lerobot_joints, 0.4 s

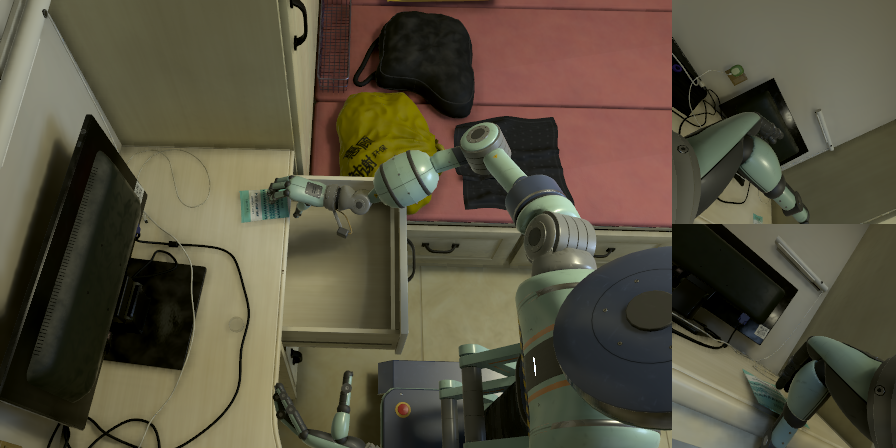R joints 23 63 -50 87 -60 -35 132, 627 -483 806, 75 -12 -65, 64 -12 76, 67, tips 17 -29 115, 20 51 123, 4 55 125, -11 50 119. L joints 18 13 -12 137 38 -52 94, 492 39 1136, 21 -96 17, -98 -20 5, 96, tips 15 12 123, 21 -106 124, 4 -106 125, -13 -107 122. Torso joints 365. Camera 444 273 2237, 2 -44 -90, -100 -3 0
{"right_j1.pos": 22.5, "right_j2.pos": 63.5, "right_j3.pos": -50.4, "right_j4.pos": 86.9, "right_j5.pos": -59.5, "right_j6.pos": -35.4, "right_j7.pos": 131.7, "right_grip.pos": 70, "right_thumb_x.pos": 16.9, "right_thumb_y.pos": -29.5, "right_thumb_z.pos": 115.0, "right_index_x.pos": 19.8, "right_index_y.pos": 50.8, "right_index_z.pos": 123.1, "right_middle_x.pos": 4.3, "right_middle_y.pos": 55.2, "right_middle_z.pos": 125.1, "right_ring_x.pos": -10.5, "right_ring_y.pos": 49.6, "right_ring_z.pos": 118.7, "left_j1.pos": 17.8, "left_j2.pos": 12.6, "left_j3.pos": -12.3, "left_j4.pos": 136.6, "left_j5.pos": 37.8, "left_j6.pos": -51.6, "left_j7.pos": 94.1, "left_grip.pos": 100, "left_thumb_x.pos": 15.0, "left_thumb_y.pos": 12.0, "left_thumb_z.pos": 123.1, "left_index_x.pos": 21.1, "left_index_y.pos": -105.6, "left_index_z.pos": 124.2, "left_middle_x.pos": 4.0, "left_middle_y.pos": -106.2, "left_middle_z.pos": 125.3, "left_ring_x.pos": -12.6, "left_ring_y.pos": -106.9, "left_ring_z.pos": 121.5, "t1.pos": 365.4}

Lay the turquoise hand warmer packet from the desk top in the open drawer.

{"right_j1.pos": 21.9, "right_j2.pos": 61.2, "right_j3.pos": -50.3, "right_j4.pos": 83.8, "right_j5.pos": -63.4, "right_j6.pos": -35.1, "right_j7.pos": 134.4, "right_grip.pos": 70, "right_thumb_x.pos": 16.9, "right_thumb_y.pos": -29.5, "right_thumb_z.pos": 115.0, "right_index_x.pos": 19.7, "right_index_y.pos": 51.0, "right_index_z.pos": 123.1, "right_middle_x.pos": 4.3, "right_middle_y.pos": 54.9, "right_middle_z.pos": 125.1, "right_ring_x.pos": -10.5, "right_ring_y.pos": 49.5, "right_ring_z.pos": 118.6, "left_j1.pos": 17.9, "left_j2.pos": 12.6, "left_j3.pos": -12.3, "left_j4.pos": 136.6, "left_j5.pos": 37.8, "left_j6.pos": -51.6, "left_j7.pos": 94.1, "left_grip.pos": 100, "left_thumb_x.pos": 15.0, "left_thumb_y.pos": 11.9, "left_thumb_z.pos": 123.1, "left_index_x.pos": 21.1, "left_index_y.pos": -105.6, "left_index_z.pos": 124.2, "left_middle_x.pos": 4.0, "left_middle_y.pos": -106.2, "left_middle_z.pos": 125.3, "left_ring_x.pos": -12.6, "left_ring_y.pos": -106.9, "left_ring_z.pos": 121.5, "t1.pos": 365.4}
